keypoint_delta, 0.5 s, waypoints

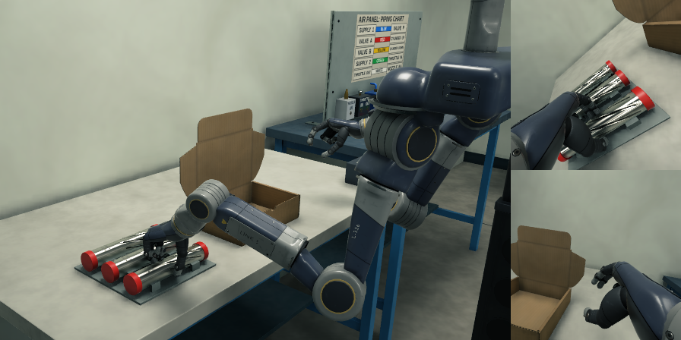R 202 422 1533, -67 73 -14, -63 -46 63, 46, tips 15 16 124, 23 77 125, 6 77 125, -10 40 66, -22 39 59. L -175 576 1064, -8 99 6, 78 10 -61, 44, tips 15 -18 125, 23 -77 125, 6 -76 125, -10 -41 66, -21 -39 60. Base. Camera 610, 1 31 95, 100 -4 0

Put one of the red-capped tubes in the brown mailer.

R500499500502503498497499503t500500500i500501500m500500500r500500499l501500500 L499502501484497512520503484t501479496i499513498m501512497r500500497l500500498 B500500500
